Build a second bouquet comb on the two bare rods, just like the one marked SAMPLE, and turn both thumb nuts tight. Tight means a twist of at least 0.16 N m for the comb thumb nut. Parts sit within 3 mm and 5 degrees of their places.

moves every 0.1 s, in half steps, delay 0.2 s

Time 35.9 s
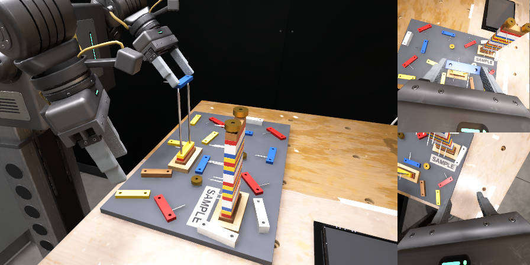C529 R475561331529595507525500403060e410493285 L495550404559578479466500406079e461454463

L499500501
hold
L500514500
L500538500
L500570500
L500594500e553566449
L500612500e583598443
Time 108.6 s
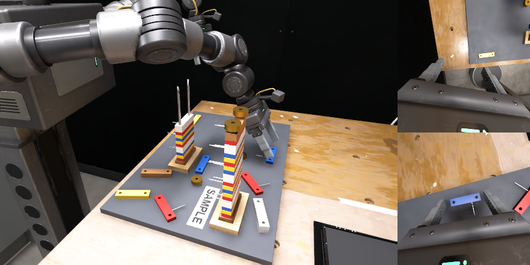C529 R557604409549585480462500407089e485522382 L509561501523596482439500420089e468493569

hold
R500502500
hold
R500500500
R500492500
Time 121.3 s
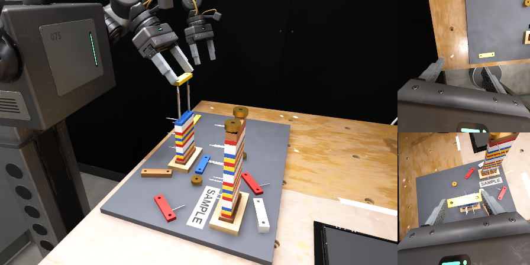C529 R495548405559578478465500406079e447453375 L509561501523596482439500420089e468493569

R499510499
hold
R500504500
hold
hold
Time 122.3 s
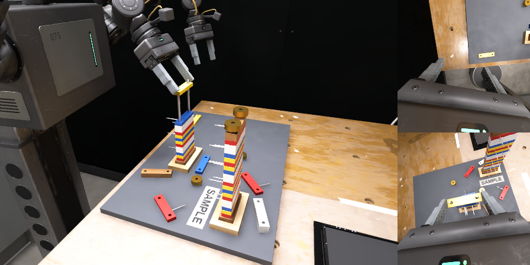C529 R495560404559578478465500406079e453458379 L509561501523596482439500420089e468493569

R497564500
R497538500
R497520500
hold
hold
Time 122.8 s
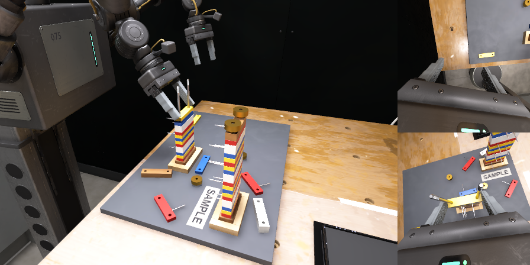C529 R495571405559578478465500406079e460467386 L509561501523596482439500420089e468493569

hold
hold
R500498500500500500514
R500500500500500500510
hold
hold
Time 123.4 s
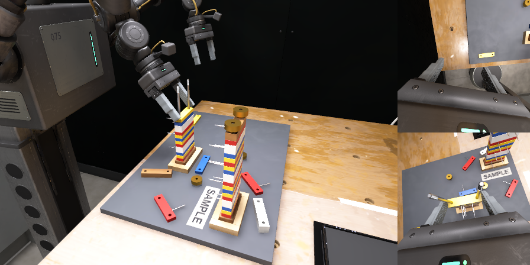C529 R495571405559578478465500406093e460467386 L509561501523596482439500420089e468493569

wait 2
R494496500
R486492503
R469482507501500501500
R448472506503498506500
R446468482505490518500
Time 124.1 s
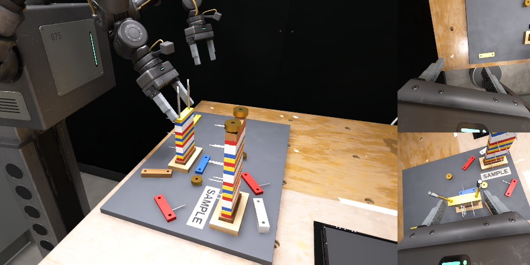C529 R492570405558578478465500406089e459466387 L509561501523596482439500420089e468493569

R458472442510480536500
R475496403513466553500
R483528380514452562500e501560217
R486564375508438562500e500594254
R489586383502430551500e499608316
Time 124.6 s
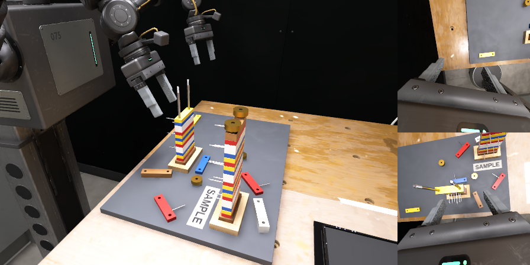C529 R483567391535593494485499401089e456465347 L509561501523595482439500420089e468493569

R495600394497428535500e505608368
R502606401495432523500e506602405
R509602408495442514500e505588430
R513592422495456509500
R513568441497472503500
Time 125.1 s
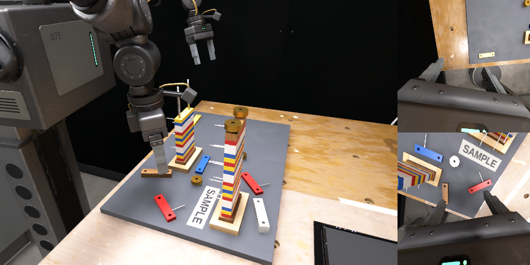C529 R482590366506600503538501408089e457489315 L509561501523595482439500420089e468493569

R510544466
R508524483499494499500e499530483
hold
hold
hold
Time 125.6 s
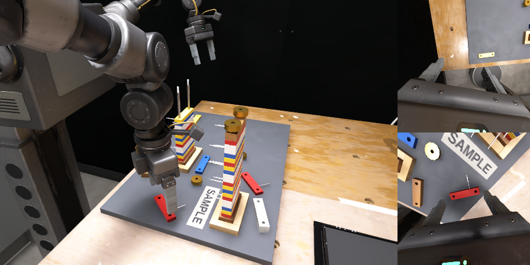C529 R485601357504600502550500413089e457499309 L509561501523596482439500420089e468493569

hold
hold
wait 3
R500498500
hold
hold
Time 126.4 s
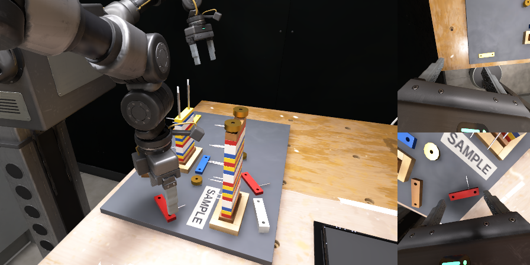C529 R485600357505600502550500413089e457499309 L509561501523596482439500420089e468493569

hold
R501512501
R501524501
R501536501
R501538499
R500530500
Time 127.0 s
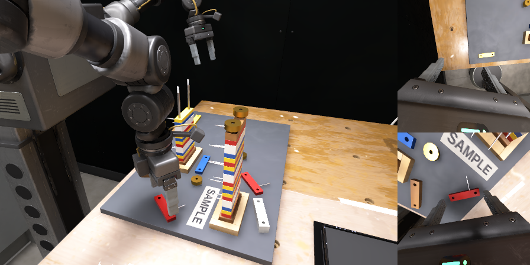C529 R485604358504600502550500413089e459502310 L509561501523596482439500420089e468493569

R500518500500500500479
hold
hold
hold
hold
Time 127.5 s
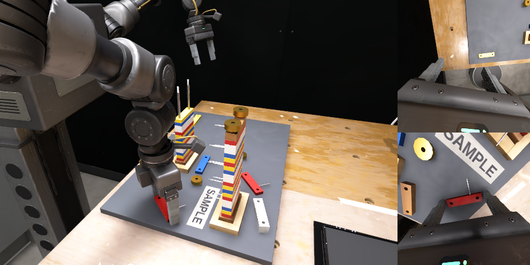C529 R485608358504600502550500413081e460505310 L509561501523596482439500420089e468493569

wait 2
R500490500
R500478500
R502458504500492500500
R503440514501480499500
R511426529501458499500
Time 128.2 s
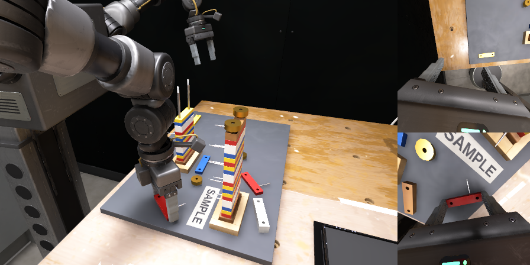C529 R485606358504600502550500413079e459503310 L509561501523596482439500420089e468493569

R517420543501438499500e495438528
R523416554503422500500e500438538
R526412560503414500500e499436543
R531414561504410498500e500442547
R530416558504408498500e500442552
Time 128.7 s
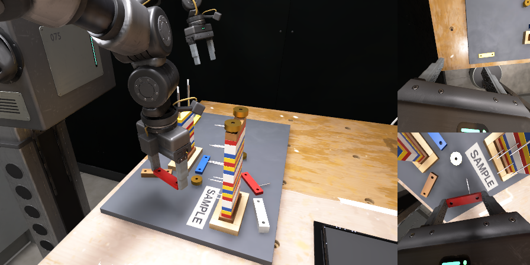C529 R489588366504600506582500443079e458489316 L509561501523596482439500420089e468493569

R532418557503408500500
R532418557501408499500
R533420558500408500500
R530422558500408500500
R528426558500410500500
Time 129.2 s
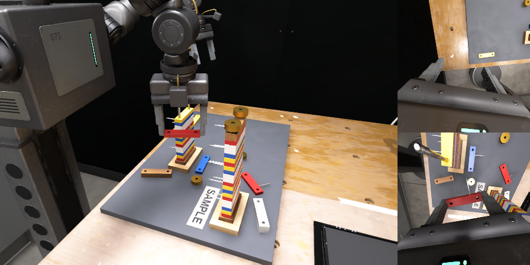C529 R496568380499600509599500515079e458476330 L509561501523596482439500420089e468493569

R521430560499410499500
R512438560497414497500
R504448558497420497500
R493462554498434496500
R485476546500448497500e482472549
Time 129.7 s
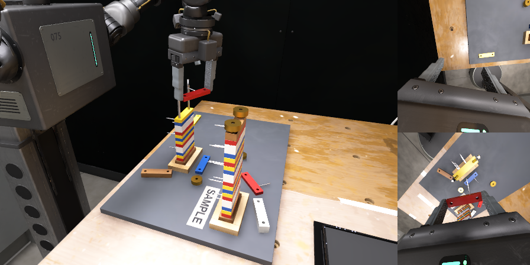C529 R501550395494600504559500581079e457465351 L509561501523596482439500420089e468493569

R480488533500466497500e484480529
R482498519500482500500
R488500510
R494502503500498500500
R499500501
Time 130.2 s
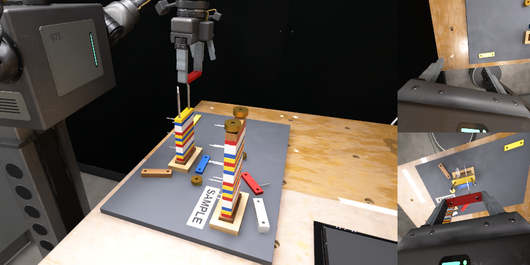C529 R498547403495600502535500594079e455461357 L509561501523596482439500420089e468493569

hold
hold
R496502502
R492504503
R487506505
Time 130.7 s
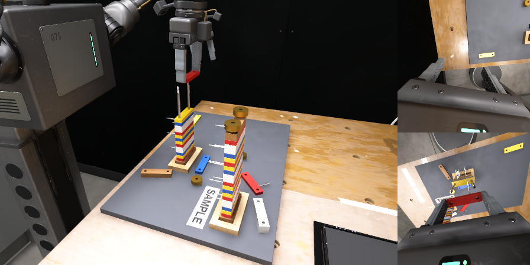C529 R498547403495600502535500594079e455461357 L509561501523596482439500420089e468493569

R485506505
R483506506
R485506505
R489506503
R493506502
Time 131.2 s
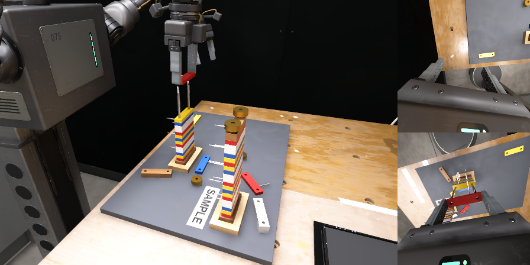C529 R494549405495600502535500594079e455461356 L509561501523596482439500420089e468493569

R497506500
R499506501
R500508500
R500510500
hold
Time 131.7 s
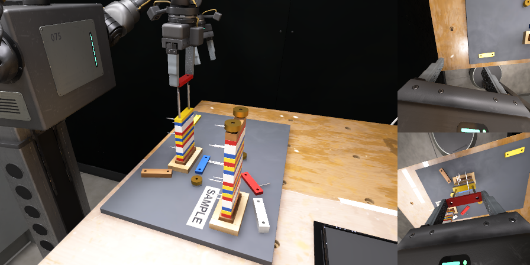C529 R493550405495600502535500594079e455462356 L509561501523596482439500420089e468493569

hold
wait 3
R499500499
hold
hold
hold
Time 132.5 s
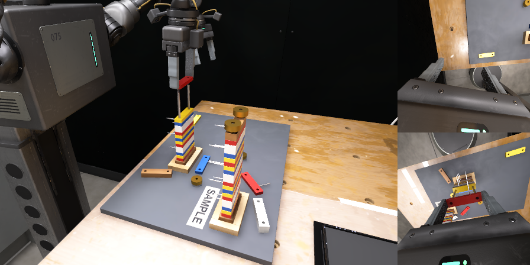C529 R493551405495600502535500594079e456462356 L509561501523596482439500420089e468493569

R500520500
R500544500
R499570499
R501580499
R500574500
R500558500
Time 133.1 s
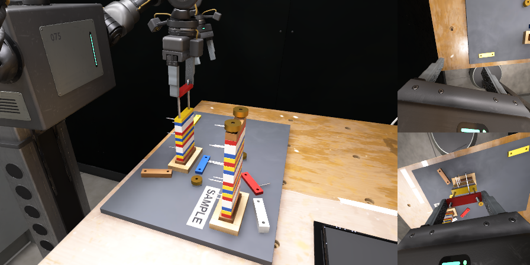C529 R493562405495600502535500594079e461468355 L509561501523596482439500420089e468493569

R497534500
R497518500
hold
hold
hold
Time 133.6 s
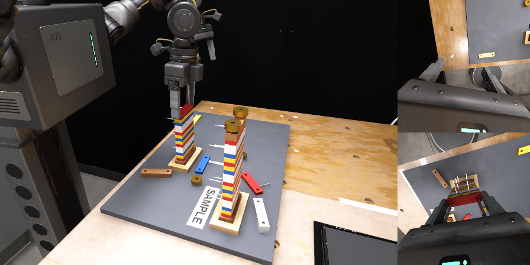C529 R493570405495600502535500594079e465472355 L509561501523596482439500420089e468493569

R500500500500500500514 L497506497500504500460
R500498500500500500510 L496514493501510501460
R500488500 L491532481501524501460
R500474500 L487550466503540503460
R501448499 L481570450501560501468
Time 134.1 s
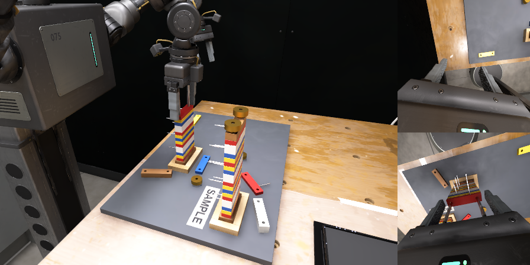C529 R493570405495600502535500594091e465472355 L509563499522596481434500425061e469494568

R501424499 L478582439500574500500e547524473
R500394497 L475588430496582499500
R496378496500506500500 L475586427494586497500
R488392481501532501500 L476584426490586499500
R479424461502562504500 L479580429487582499500
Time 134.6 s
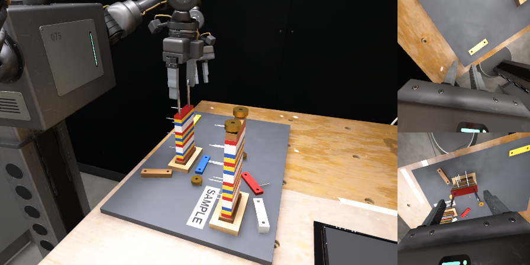C529 R493551404496600502536500593089e456462355 L504582485508596472404500473029e481501561

R474466440503582506500e469494428 L482570434487572499500
R473494432503588506500e476508415 L488556442490558499500
R473514426504588504500e480522405 L491540456494540500500
R470522423504588504500e479532399 L493526472496524502500
R472528419506588503500e472536395 L495512485
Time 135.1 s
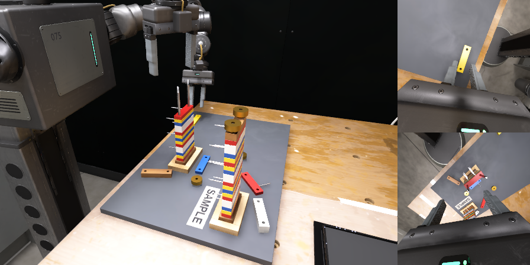C529 R488542392495600508583500556089e448461339 L500598471490593465404500527029e493511551

R472532416506588503500e464538395
R474536410507588501500
R475540403507588501500 L500500500500500500500
R477538399507588498500
R479538396508588497500
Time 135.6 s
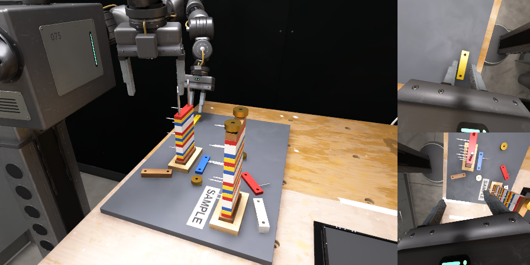C529 R481551369503599515598500480089e439471313 L499599469488593465405500532029e494512550

R479536396510588495500e422552411
R482532396508588494500e419552422
R484528400507586493500e421550432
R485524404507584490500e424550443
R489518418505572491500
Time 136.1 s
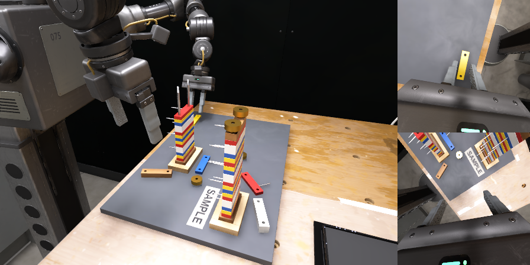C529 R477558347517597515565500424089e421484293 L499600469488593465405500532029e494512550

R490512431504558493500
R494506451503540494500
R497504468501526496500
R499502483499512499500
hold
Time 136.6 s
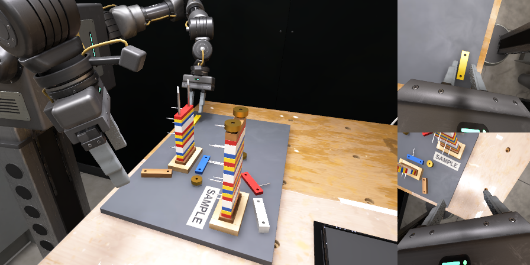C529 R475561332528595509527501404089e409492285 L499599469488593465405500532029e494512550

hold
hold
hold
L500510500
L500522500
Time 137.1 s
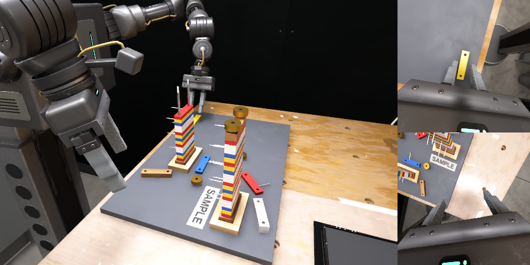C529 R475561331529596508525500403089e409492285 L499599469488593465405500532029e494512550

L500534500
L500538500e508518494
L500530500
L500518500500500500480
L500506500
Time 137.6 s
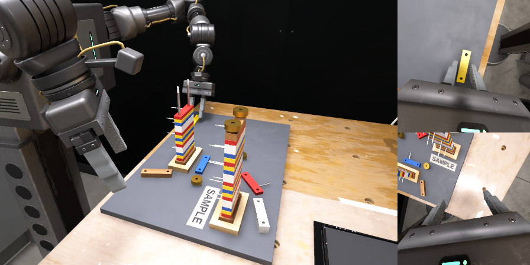C529 R475561331528596508525500403089e409492285 L499606469488593465405500532029e496515548

hold
hold
hold
L500492500
L500480500
L498458493
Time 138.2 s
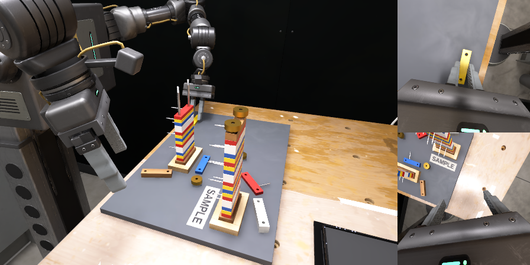C529 R475561331528596508525500403089e409492285 L499607469488593465405500532019e496516548

L494440483501502499500
L484424458504506498500
L479416431506510497500e520430431
L471408408504512498500e522418411
L471404396503512500500
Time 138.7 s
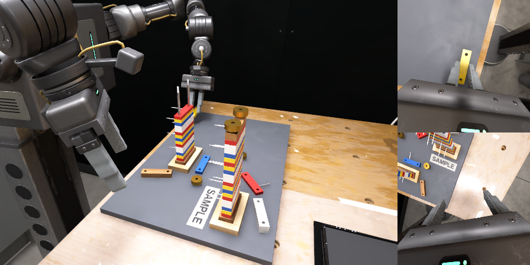C529 R475561331528596507525500403089e409492285 L498595464488593466406500534019e497506543

L469398392499510501500
L472394392
L476394393496500502500
L479394393496496502500e487432420
L481402397496494502500e483438424
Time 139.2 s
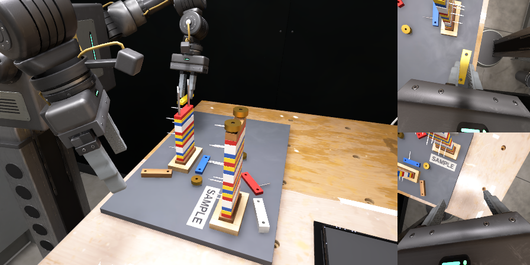C529 R475561331528596507525500403089e409492285 L491571440486594468408500540019e499488521

L482412404496492502500e480444427
L486430421
L489444435499496501500
L494462456500498500500
L496478472
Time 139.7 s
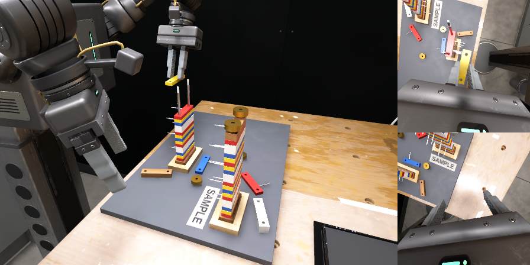C529 R475561331529596508525500403089e409492285 L487551418487593466407500536019e495476504

L498490487
L498496496
hold
hold
hold
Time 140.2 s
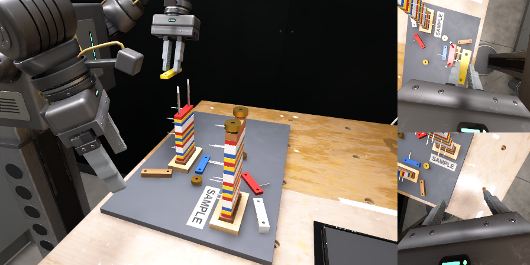C529 R475561331528596508525500403089e409492285 L486546413487593465406500535019e494474501

L508502491500498500500
L516502482
L525504474
L526506472
L527508471500498500500
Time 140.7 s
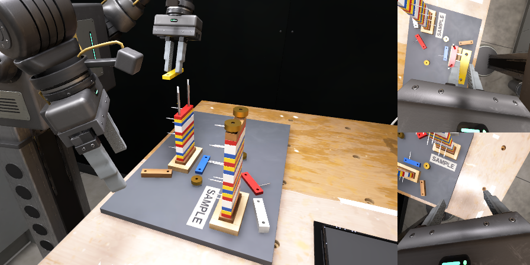C529 R475561331529596508525500403089e409492285 L488547410487593465406500535019e494474498

L526506472
L519506480
L512506490
L504506496
L501506499
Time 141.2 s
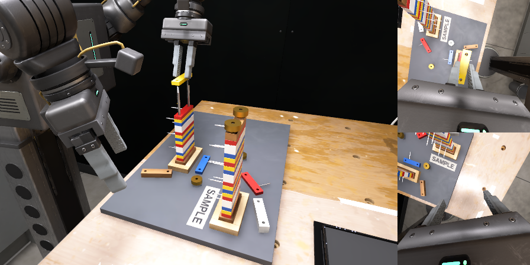C529 R475561331528596508525500403089e409492285 L494548404487593465406500534019e495476492

L500508500
L499510501
hold
hold
hold
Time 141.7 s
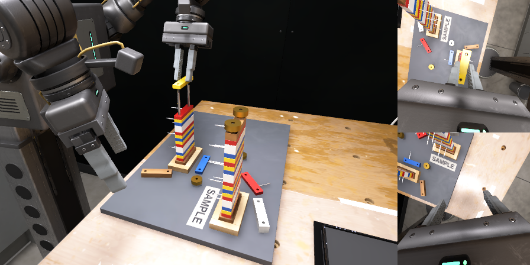C529 R475561331528596508525500403089e409492285 L494550404487593465406500534019e496477492

L500518500
L500538500
L500562500
L501570501
L501566501
L500550500e513524495
